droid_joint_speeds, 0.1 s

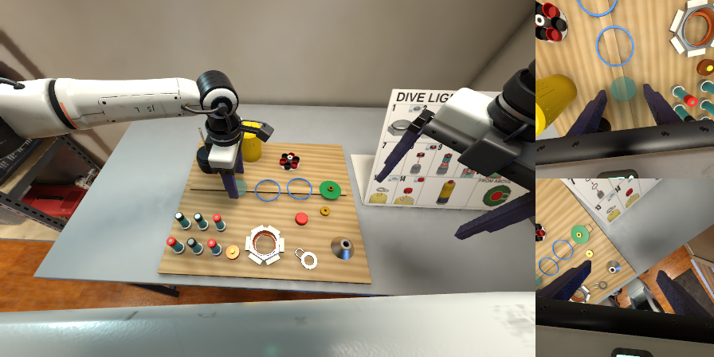R joints 128 70 -110 136 -70 92 -65, 301 -265 1021, 0 0 -100, -78 -63 0, 128. L joints 87 23 -98 93 -93 81 -27, 459 71 861, 0 0 -100, -99 14 0, 72. Torso joints 365. Base. Head -2 55. Camera 142 -2 1323, 57 -2 -82, -4 -100 0

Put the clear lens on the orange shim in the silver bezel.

[0.00, 0.00, 0.00, 0.00, 0.00, 0.00, 0.00, 0.00, 0.00, 0.00, 0.00, 0.00, 0.00, 0.00, 0.00, 0.44, 0.000, 0.000, 0.000, 0.00, 0.00, 0.00]
